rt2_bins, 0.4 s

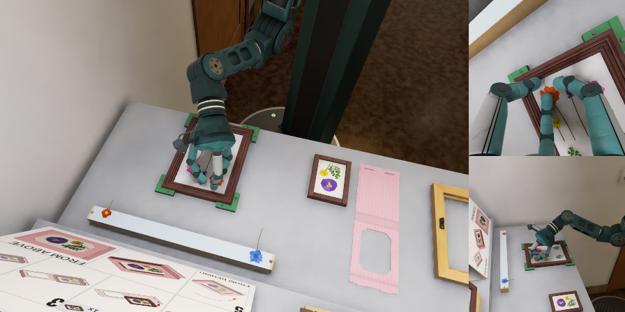R 537 257 28, 30 35 -89, -25 -87 -43, 20, tips 0 -19 153, 17 10 153, -14 8 151. Base. Camera 714 601 714, -31 -45 -84, -82 57 0

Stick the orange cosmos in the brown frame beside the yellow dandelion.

0 128 129 129 128 128 128 208 128 126 128 130 128 128 124 130 129 128 128 128
